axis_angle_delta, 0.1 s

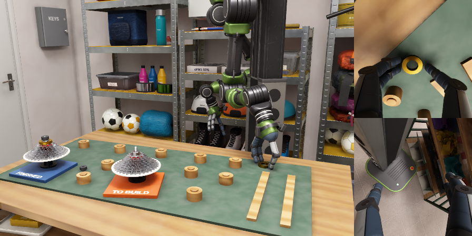R 91 -143 844, -4 57 -82, 63 65 42, 126, tips 0 -75 146, 12 74 147, -12 74 147. L 55 526 925, 0 -1 -100, -31 95 -1, 49, tips 0 34 145, 12 -33 146, -12 -32 147. Base. Camera 427 1541 1352, -6 -97 -24, -100 7 -2

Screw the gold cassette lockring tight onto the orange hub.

right position: 0.0 0.0 0.0; index: 0.0 0.0 0.0; middle: 0.0 0.0 0.0
left position: 0.0 -0.1 -0.2; gripper: 4.9; thumb: 0.0 0.0 0.0; index: 0.0 0.1 0.0; middle: 0.0 0.0 0.0
base: 0.0 0.0 0.0
